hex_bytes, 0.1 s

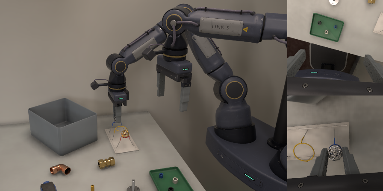R -89 542 1102, 0 100 0, -33 0 94, 26. L 91 337 817, 0 100 0, -47 0 88, 110. Camera 610, 1 37 93, 100 -3 0

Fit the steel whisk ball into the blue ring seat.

7FB804809800800800993800800800800800800000
